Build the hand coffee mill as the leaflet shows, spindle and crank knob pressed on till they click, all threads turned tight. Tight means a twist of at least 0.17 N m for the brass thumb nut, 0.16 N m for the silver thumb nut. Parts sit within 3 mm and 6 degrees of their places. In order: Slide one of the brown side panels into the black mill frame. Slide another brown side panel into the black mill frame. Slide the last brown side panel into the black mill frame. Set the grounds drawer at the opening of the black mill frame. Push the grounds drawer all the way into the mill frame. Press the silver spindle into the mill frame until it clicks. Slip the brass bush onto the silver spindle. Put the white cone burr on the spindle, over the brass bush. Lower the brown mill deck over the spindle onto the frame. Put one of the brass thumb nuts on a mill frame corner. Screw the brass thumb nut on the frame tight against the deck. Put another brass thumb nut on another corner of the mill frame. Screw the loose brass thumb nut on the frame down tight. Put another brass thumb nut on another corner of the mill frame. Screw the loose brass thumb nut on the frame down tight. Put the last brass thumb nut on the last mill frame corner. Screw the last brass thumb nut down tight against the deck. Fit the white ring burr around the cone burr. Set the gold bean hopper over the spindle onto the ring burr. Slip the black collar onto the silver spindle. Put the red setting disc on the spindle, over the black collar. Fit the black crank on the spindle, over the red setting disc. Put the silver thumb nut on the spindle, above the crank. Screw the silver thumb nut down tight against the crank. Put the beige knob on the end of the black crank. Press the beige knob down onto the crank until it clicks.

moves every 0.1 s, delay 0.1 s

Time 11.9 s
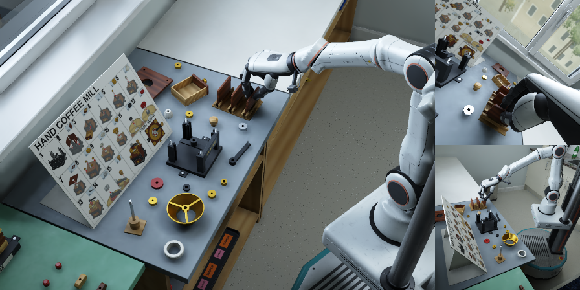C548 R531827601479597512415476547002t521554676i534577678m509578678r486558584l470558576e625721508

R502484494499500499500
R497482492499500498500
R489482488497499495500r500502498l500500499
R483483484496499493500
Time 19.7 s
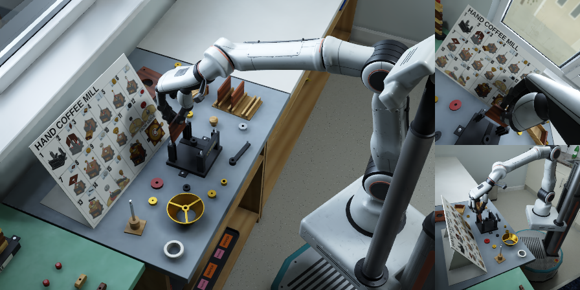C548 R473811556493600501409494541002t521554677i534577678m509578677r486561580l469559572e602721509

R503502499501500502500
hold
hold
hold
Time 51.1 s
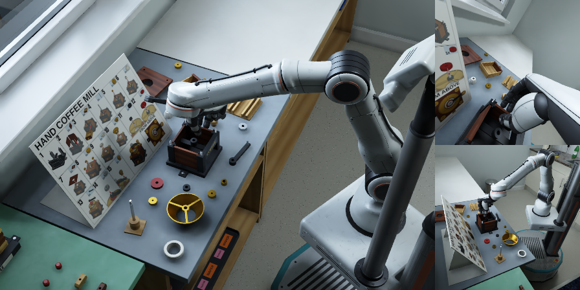C548 R490826562501600505537495593019t521546677i534587678m509586678r486561583l468559574e578729510

Rr500496506l501498507
Rr500497505l501499506
Rr500498505l500501504
Rr500500503l501500502
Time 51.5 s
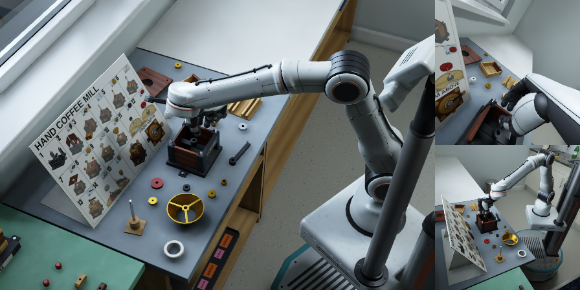C548 R490826562501600505537495593021t522546676i534588678m509588678r486557591l470555583e578729510

Rr500500503
hold
hold
R501492500
R501484501t500497500i500503500m500503500
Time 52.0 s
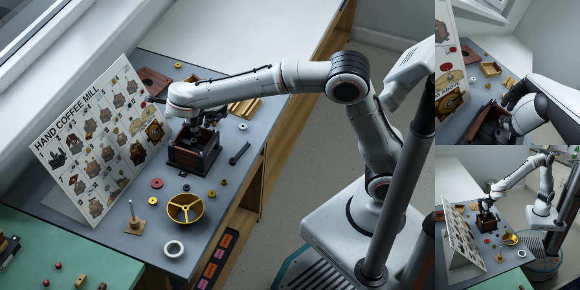C548 R490825562501600505537495593021t522546676i534588678m509588678r486557594l470555585e578728510

R501480504500498500500t500491500i500508500m500509500
R501482510500495500500t500486500i500513500m500513500
R500487520500490500500t500484500i500516500m499516500
R499490530500485500500t500483500i500517500m499517500
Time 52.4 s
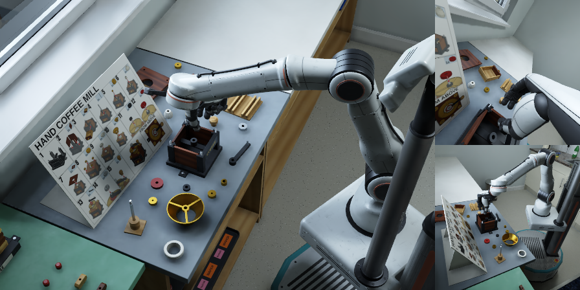C548 R490818566501600505531495595043t521534676i534599678m509599678r486557594l470555585e582727510

R499492536499483500500t500483500i500517500m500517500
R498491539499482501500t500483500i500517500m500517500
R498491540500481501500t500487500i500512500m500512500
R498493540500480501500
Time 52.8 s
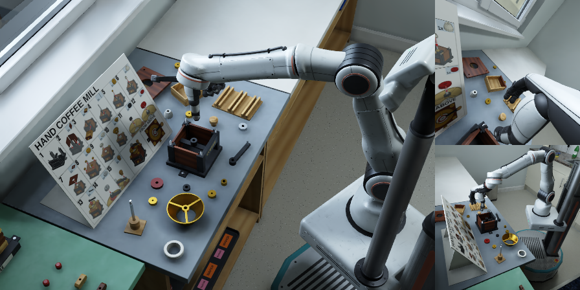C548 R488814582500600503505497600088t521512677i534621678m509622678r486557594l470555585e586725514

R498497539500481501500i500502500
R499499540500481501500
R499502540500481501500
R498504540500481501500
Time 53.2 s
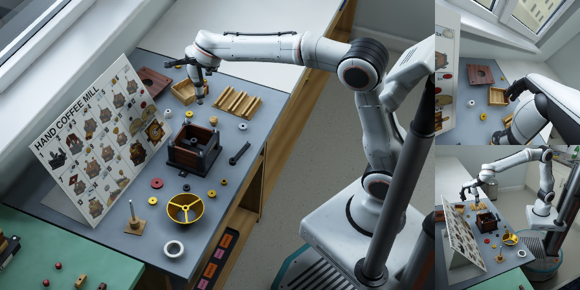C548 R486814599501600501476499597096t521507676i534625678m509625678r486557594l470555585e587726520

R498507540500481501500
R498508540501481501500
R499507538501482501500
R499507534500484501500
